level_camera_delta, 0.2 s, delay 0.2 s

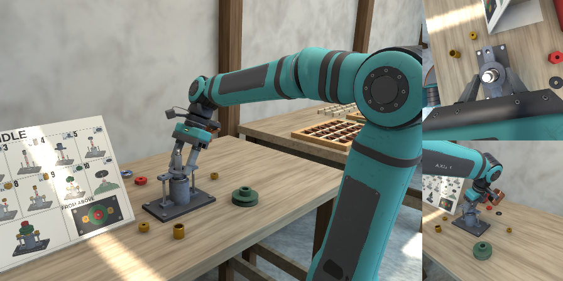R -88 372 909, -34 89 -30, -66 0 75, 58. Base. Camera 489, 0 31 95, 100 0 0

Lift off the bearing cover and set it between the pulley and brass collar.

R500411499500500500490 B500500500
